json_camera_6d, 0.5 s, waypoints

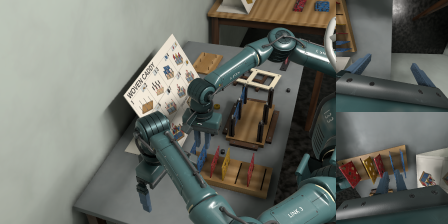R 110 100 1173, 9 76 64, -93 -18 33, 19. L -17 195 930, 8 77 63, -55 56 -62, 110. Base. Camera 954, -8 -77 -63
{"right": {"position": [0.110, 0.100, 1.173], "rotation": [-0.365, 0.626, -0.689, -0.927, -0.177, 0.331], "gripper": 0.019}, "left": {"position": [-0.017, 0.195, 0.930], "rotation": [0.834, 0.300, -0.463, -0.547, 0.564, -0.619], "gripper": 0.110}, "base": [0.000, 0.000, 0.000]}

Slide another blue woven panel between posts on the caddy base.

{"right": {"position": [0.112, 0.136, 1.202], "rotation": [-0.366, 0.619, -0.695, -0.927, -0.183, 0.326], "gripper": 0.019}, "left": {"position": [-0.017, 0.195, 0.930], "rotation": [0.834, 0.300, -0.463, -0.547, 0.564, -0.618], "gripper": 0.110}, "base": [0.000, 0.000, 0.000]}
